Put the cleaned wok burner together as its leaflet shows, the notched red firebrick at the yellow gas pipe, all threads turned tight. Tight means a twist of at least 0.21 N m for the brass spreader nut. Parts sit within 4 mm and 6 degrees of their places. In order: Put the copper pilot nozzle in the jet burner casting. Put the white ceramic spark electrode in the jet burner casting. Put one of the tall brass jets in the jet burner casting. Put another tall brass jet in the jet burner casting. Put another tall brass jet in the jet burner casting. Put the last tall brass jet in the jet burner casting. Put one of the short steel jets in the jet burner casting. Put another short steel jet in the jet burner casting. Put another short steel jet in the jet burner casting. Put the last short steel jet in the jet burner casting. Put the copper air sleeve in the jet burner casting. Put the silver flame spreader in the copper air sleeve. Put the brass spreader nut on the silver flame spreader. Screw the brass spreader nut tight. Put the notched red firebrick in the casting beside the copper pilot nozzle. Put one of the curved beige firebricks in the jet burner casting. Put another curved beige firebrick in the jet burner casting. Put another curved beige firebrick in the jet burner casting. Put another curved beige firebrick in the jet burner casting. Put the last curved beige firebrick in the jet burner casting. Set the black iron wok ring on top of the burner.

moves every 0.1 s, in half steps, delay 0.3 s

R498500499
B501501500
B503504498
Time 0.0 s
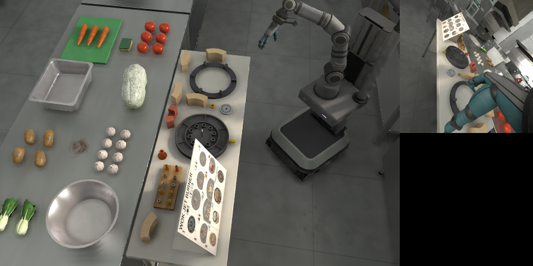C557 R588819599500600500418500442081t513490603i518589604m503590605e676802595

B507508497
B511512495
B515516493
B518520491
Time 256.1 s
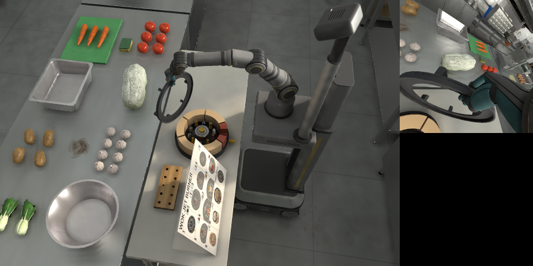C557 R466815526511598486439518578000t512542600i518540604m504539602e558767514

R529488491502506501500
R544488482502508501500
R555488475500508500500
R560490467
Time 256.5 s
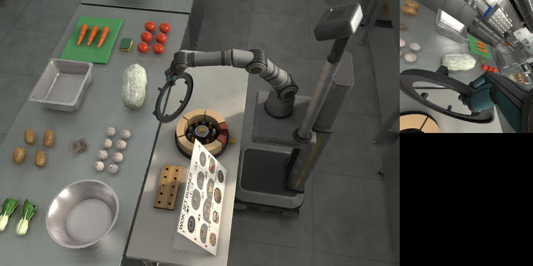C557 R467815525511598486440517578000t512542600i518540604m504539602e558767514

R562494461
R565498453
R569504448500498500500
R576510441498496499500t507526482
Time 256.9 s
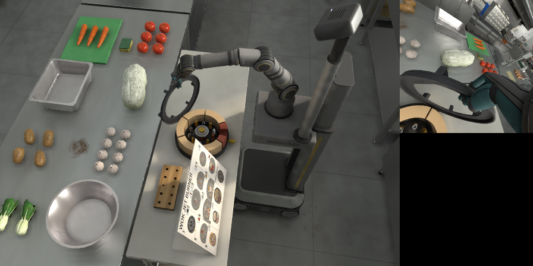C557 R476815520510599486443517580000t512542600i518540604m504539602e567761513

R580516436498492499500t506525483i497477486
R582524433497488498500
R584532430497488498500m501487491
R584540430498486496500
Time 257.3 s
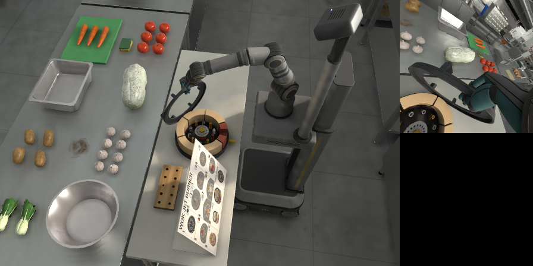C557 R485817513509599487442515580000t512543599i518542604m504539602e574757513

R583546431498486496500t506523485
R579554433498486496500
R577560437497486498500
R573568439497484498500m501492494
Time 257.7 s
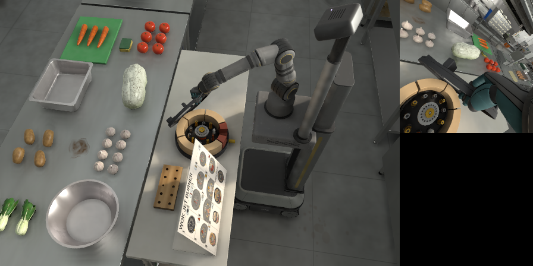C557 R497824502510599488437515576000t512544599i519543604m504538601e583754515

R569574441497484498500m500495497
R565580443498484496500
R560582447498484496500
R551580455498484496500
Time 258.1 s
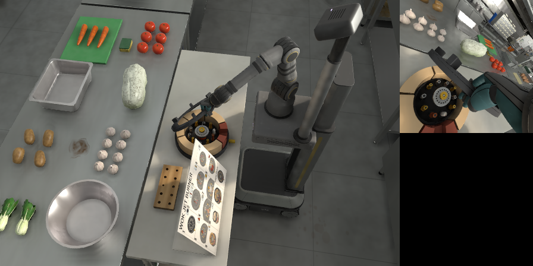C557 R510836492510599489431515571000t512544599i518543604m504533598e588753515

R543572464497486498500
R534562473497488498500
R525550479498490499500
R519534484498492499500t507523485m500497499
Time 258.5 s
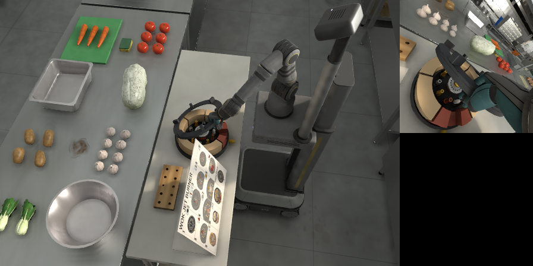C557 R518849484512599490426516566000t512544599i518542604m504533598e586754512

R511520491
R506508495
Rt507524484
hold
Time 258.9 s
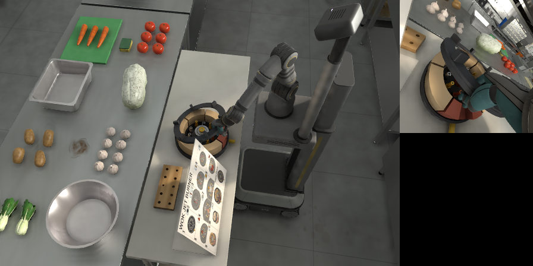C557 R521856481513599489424517563000t512544599i518540603m504532598e584755509

hold
R507504497503494502500
R512512494504492505500
R517520493507492507500t508524484i497478486m500499500
R519522491509492509500
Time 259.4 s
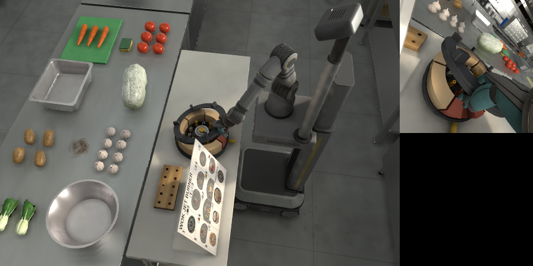C557 R521857481513598489424517563000t512544599i518540603m504532598e584755509

R519524491509492509500
R519526491507492507500
R515524493505492506500
R512522494
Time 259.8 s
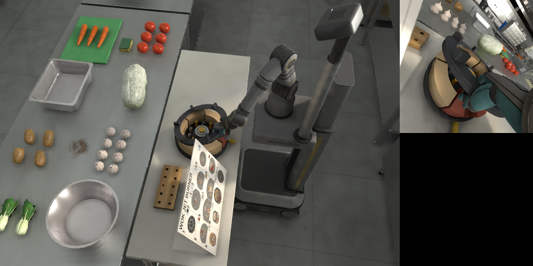C557 R523860480511599491422514562000t512544599i518540603m504532598e584756507

R508514496
R507510497
hold
hold
